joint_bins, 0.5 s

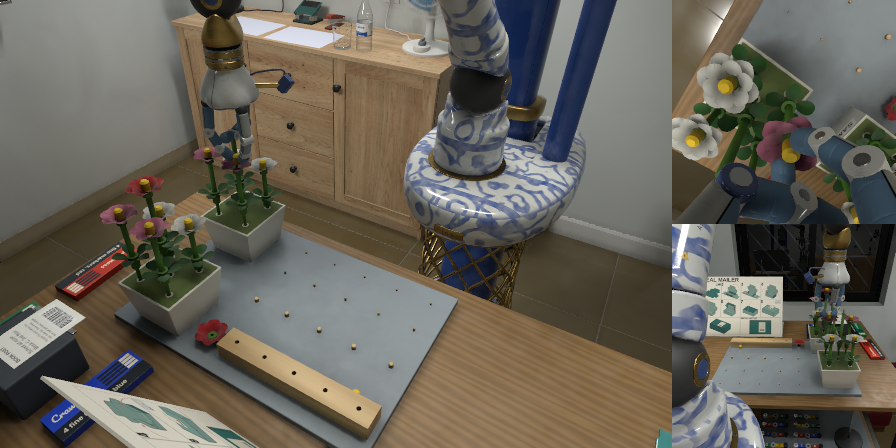R joints 2 29 -48 93 22 69 -62, 433 -285 1026, -1 0 -100, 99 12 -1, 22, tips 0 29 103, 13 6 149, -13 7 149. Torso joints 523. Base. Camera 968 263 1426, -67 -44 -60, -54 84 -1

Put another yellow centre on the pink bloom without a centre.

130 131 130 127 130 126 127 13 128 128 128 128 128 128 128 128 128 128 128 128 128
